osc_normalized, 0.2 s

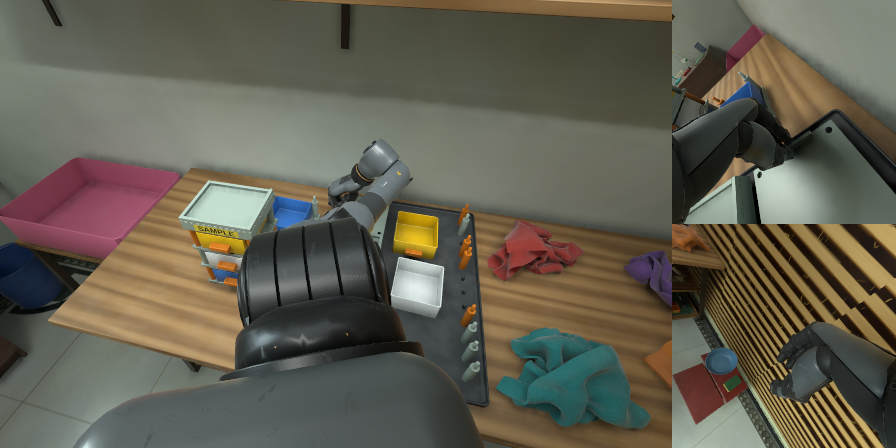R 380 -562 292, 0 3 -100, 100 6 0, 28, tips 17 24 124, 25 69 125, 6 68 125, -13 41 67. L 213 790 46, 8 -4 -100, 91 -40 9, 0, tips 16 -38 124, 24 -54 125, 6 -54 124, -13 -41 59. Base. Head 80 45. Camera 64 80 705, 12 69 -71, 99 -17 0

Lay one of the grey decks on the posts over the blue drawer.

[0.000, 0.000, 0.000, 0.000, 0.000, 0.000, 0.43, 0.000, 0.000, 0.000, 0.000, 0.000, 0.000, 0.000, 0.000, 0.000, 0.000, 0.000, 0.000, 0.000, -0.001, 0.164, -0.005, 0.002, -0.034, 1.00, 0.000, 0.000, 0.000, 0.000, 0.000, 0.000, 0.000, 0.000, 0.000, 0.000, -0.006, -0.021, 0.000, 0.000, 0.000, 0.000, 0.000]
